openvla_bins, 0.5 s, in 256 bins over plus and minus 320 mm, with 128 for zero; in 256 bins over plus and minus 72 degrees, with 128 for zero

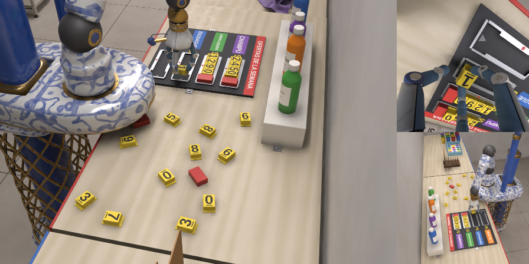R -63 -218 1532, -1 74 68, 23 -66 72, 47, tips 0 -38 147, 25 11 149, -26 12 149. Base. Camera 945, 0 -73 -68

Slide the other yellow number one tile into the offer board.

128 134 133 128 129 129 57 128 128 128 128 128 128 128 128 128 128 128 128
